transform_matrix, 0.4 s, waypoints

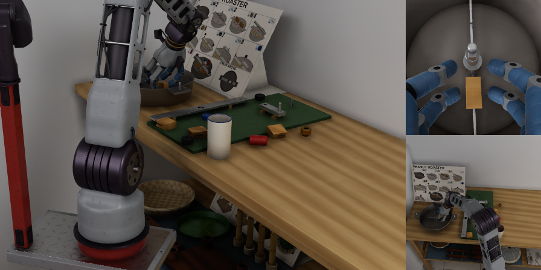R 873 66 51, 29 39 -87, 82 -57 2, 34, tips 18 -25 146, 18 25 147, -18 25 144, -18 -23 144. Camera -901 -531 656, 89 23 -38, 26 -97 2
matrix: 0.492 0.821 0.289 0.873 0.721 -0.570 0.393 0.066 0.488 0.015 -0.873 0.051; gripper: 0.034; thumb: 0.018 -0.025 0.146; index: 0.018 0.025 0.147; middle: -0.018 0.025 0.144; ring: -0.018 -0.023 0.144

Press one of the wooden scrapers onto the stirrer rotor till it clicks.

matrix: 0.492 0.821 0.289 0.873 0.721 -0.570 0.393 0.066 0.488 0.015 -0.873 0.056; thumb: 0.018 -0.026 0.147; index: 0.018 0.024 0.146; middle: -0.018 0.025 0.146; ring: -0.018 -0.023 0.146
